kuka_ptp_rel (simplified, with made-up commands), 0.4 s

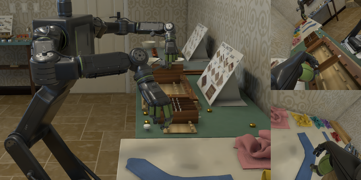R joints 74 64 -75 100 -133 82 -103, 537 -398 156, 0 0 -100, 77 -64 0, 32, tips 15 24 124, 24 70 125, 6 70 125, -10 40 67, -21 39 59. L joints 56 79 -57 82 120 -81 -77, 413 438 146, -2 0 -100, -26 97 0, 4, tips 15 -38 124, 24 -58 125, 6 -58 125, -10 -43 56, -22 -42 50. Torso joints 436. Base. Camera 737 -1396 588, -26 92 -30, 96 27 -2

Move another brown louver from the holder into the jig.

R: PTP_REL {A1 -0.01, A2 -0.04, A3 -0.01, A4 -0.09, A5 0.01, A6 -0.04, A7 -0.04}
R: GRIP(32.1)
L: PTP_REL {A1 -4.32, A2 0.33, A3 -0.24, A4 -10.45, A5 2.14, A6 -2.04, A7 -11.86}
L: GRIP(0.0)
